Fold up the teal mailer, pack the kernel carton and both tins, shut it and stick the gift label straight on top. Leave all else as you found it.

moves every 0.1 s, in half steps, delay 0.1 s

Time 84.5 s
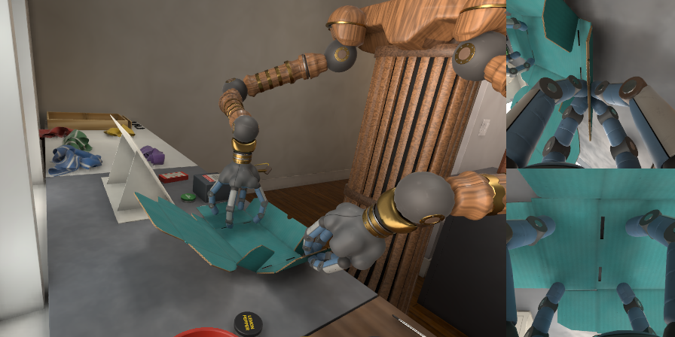C517 R499606468500600499481499402120t500430679i568501679m500569679r432500679e484513572 L547590394464576554589546495001t500510677i512499678m502490678r490500678e674511362

R490524518 Lt501478485
Lt501478485r533499475
R500508504 Lt501478485i463503469
Ri499498501 Lt501478485m492539467
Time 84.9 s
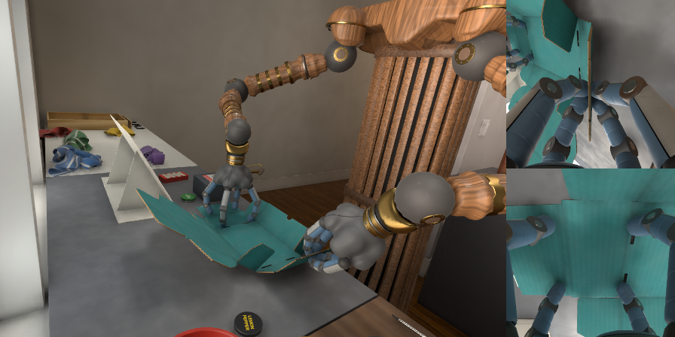C517 R494610476500600499481499402119t500430679i570501678m500569679r431501678e484514577 L548590394464577553589546494001t500511677i512500678m502490678r490501678e674511362

Rm500501500r498499501 Lt501478485
Rr498498501 Lt501478485
Lt501478485
L500498504t501478485
Ri499497501r497498501 Lt502478485
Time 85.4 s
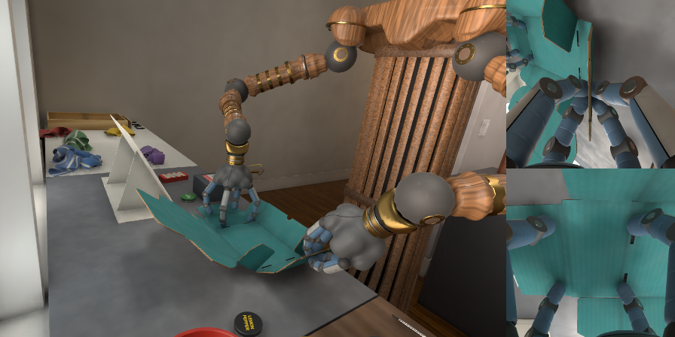C517 R494610476500600499481499402120t500430679i570501679m500570679r431501678e484514577 L548590394464577553589546494001t500511677i512500678m502490678r490501678e674511362

Lt502478485i463504469
Rr497497501 Lt502478485
Lt502478485
Rr496497501 L500496502t501486492i476502483m496526482r521499487
L500492500t500498499i496500498m499505498r504500498
Ri499497500 L504484494t500501500i501500500m500499500r499500500
L514468482t500501499i501500499m500499499
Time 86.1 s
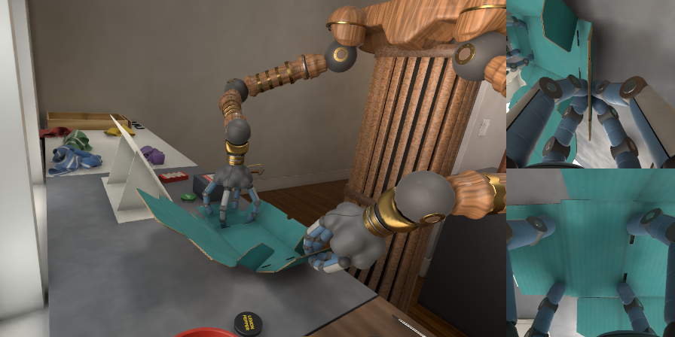C517 R494610476500600499481499402120t500430679i570501679m500570679r431500679e484514577 L548589394464577553589546494002t500511678i513500679m502489678r489501678e674511362

Rr495497501 L516444478498500498500t500501499i501500499m499499499r499500499e510464488
Ri498497501 L508416492490500494500t500502499i501500499m499499499r498500499e496430474
L490414522480502486500t500507500i506500500m499492500r492500500e464406462
Ri499497501 L460448566468502478500t500513501i512500500m499486500r486499500e404408459
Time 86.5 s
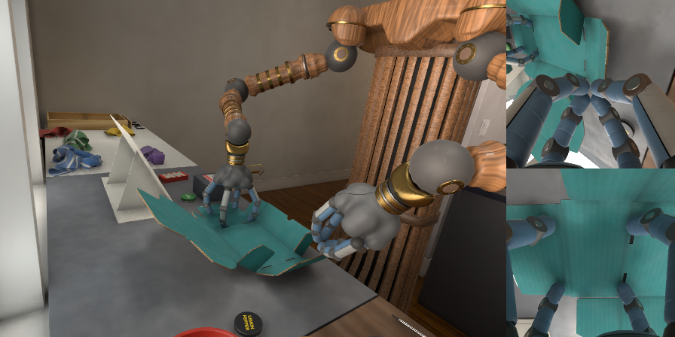C517 R494610475500600499481499402120t500430679i570500679m500570679r431500679e484514577 L550578390466579551590544493007t500514677i515500678m501487678r487501678e677502359

L441484596462502472500t500518501i517500501m499481501r482499501e356454473
L437502602460500472500t500519501i519500501m499480501r480499501e344512495
L441508596462500476500t500519501i520500501m499480501r480500501e342548517
L443522594466500478500t500518500i520500500m500481500r480500500e344582541
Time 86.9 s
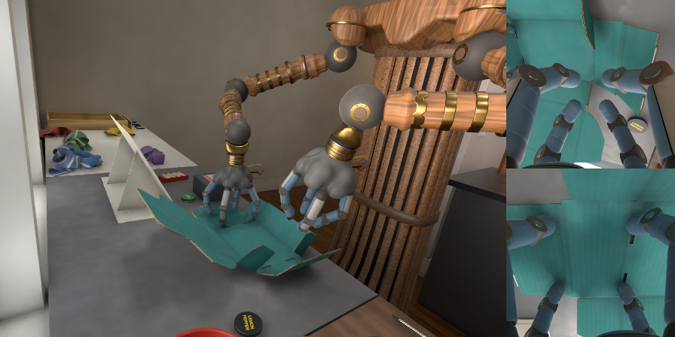C517 R494610476500600499481499402120t500430679i570500679m500570679r431500679e484514577 L539573408484596525596521483049t500535679i533500679m500466678r467500678e651492354

Rr494497501 L439542598470500482500t500518500i519500500m500481500r481500500e346612569
L441564596476498484500t500518500i519500500m500481500r481500500e360600577
Rr494498501 L449582586480498486500t500518500i519500500m500481500r481500500e376564573
L464600560486500492500t500514500i516500500m500484500r484500500e416546559
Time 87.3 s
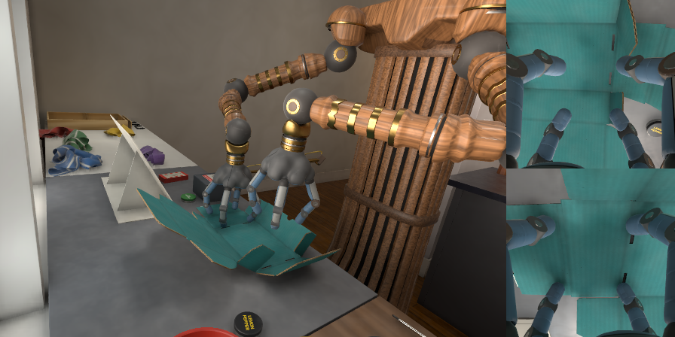C517 R494610476500600499481499402120t500430679i570500679m500570679r431500679e484514577 L526583427497600505598504481095t500559679i556500679m500444679r444500679e619511366

L484616532492502498500r489500500e464548542
L498608510e494546528
L502580500500500502500
R500482504 L504554498
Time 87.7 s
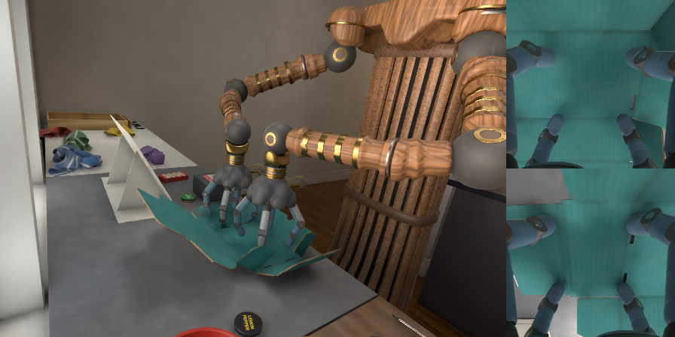C517 R494610476500600499481499402120t500430679i570500679m500570679r431500679e484514577 L522606434500600500598500480118t500569679i569500679m500431679r431500679e608521376

R500440504i499497500r494498500 L504536500m500499500
R510408512500494500500i500501499r501501499e484456510 L502522502
R526408528500484500500i501502499r504502499e482444524 L504520500
R542430548502474500500 Lm500498501
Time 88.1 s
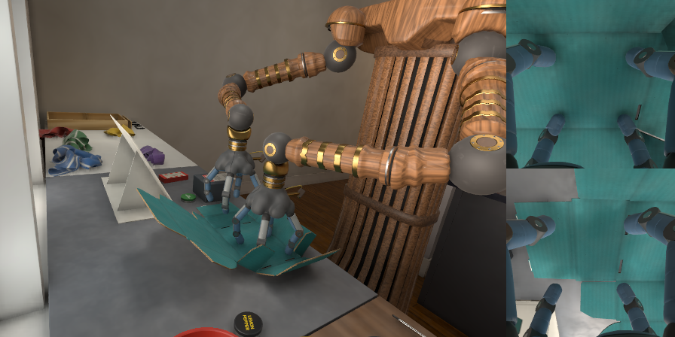C517 R495596478500600499484499401120t500430679i569498679m500570679r427499679e483508579 L522610433500600500598500480118t500570679i569500678m500432678r430501678e609524377

R556454566502466500500i501501500
R564470574502460498500i500501500 Li501499501m500497501r500499501
R566476578502458498500r501500500
R550482558502470498500 Lr500498502
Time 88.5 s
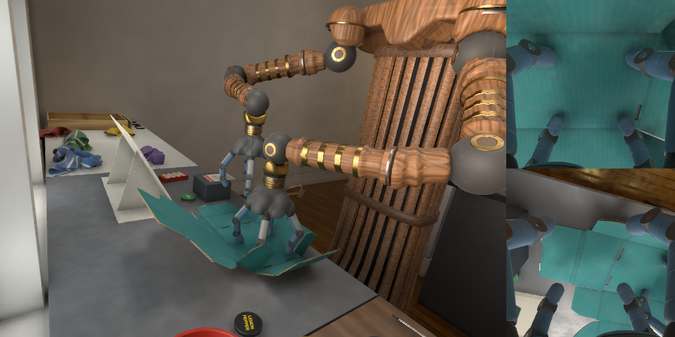C517 R507587492499600499511499401120t500430679i570500679m500570679r429500679e482500591 L522610433499600500598501480118t500569679i569500678m500432678r430501678e609524377

R524492526502486498500 Lt500501500
Lm500496501
Li502499502
R502498498
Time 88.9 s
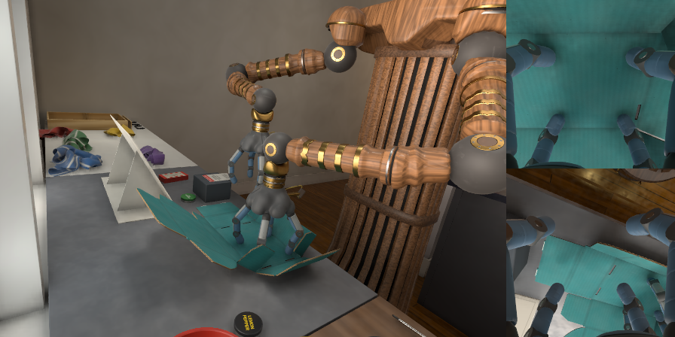C517 R512585498500600500521500402120t500430679i570500679m500570679r430500679e483497596 L522610433499600500598501480119t500570679i569500678m500431679r431501679e609524378

hold
R502498498 Lr499497501
R502498496
hold
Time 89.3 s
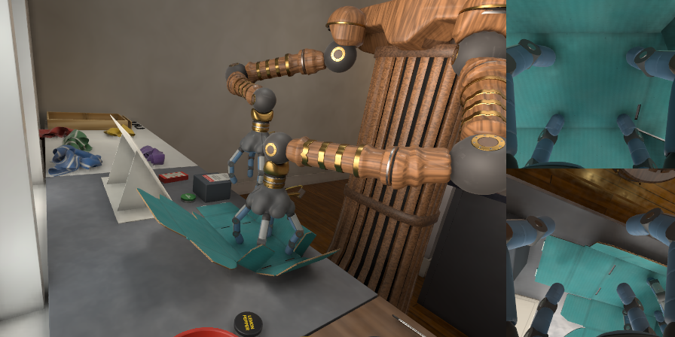C517 R512585498500600500521500402120t500430679i570500679m500570679r430500679e483497596 L522610433499600500598501480120t500570679i570500679m500430679r431501679e609524377

Lr499497501
hold
Lr498497501
Rt500517500i513500500m500488500r488500500
Rt500508505m500494503 Li502498502m500497500
Rt500508505m500494503
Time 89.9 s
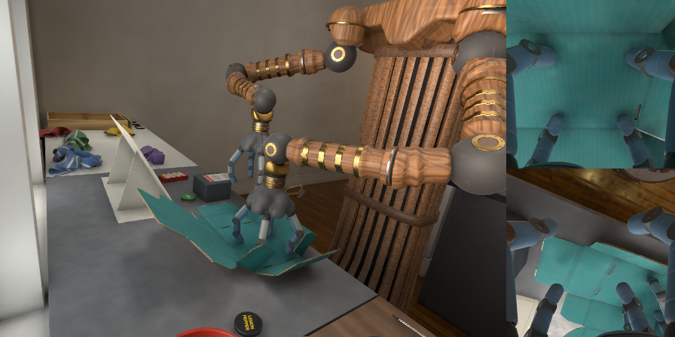C517 R512585498500600500520500402107t500439679i575500679m500565679r425500679e482497596 L522610433499600500598501480120t500570679i569500679m500430679r431501679e609524377

Rt500509504i504500500m500493502
Rt500509503m500493502
Rt500511502m500493502 Li503498501m500500499r498496502
Rt500514501m500493502
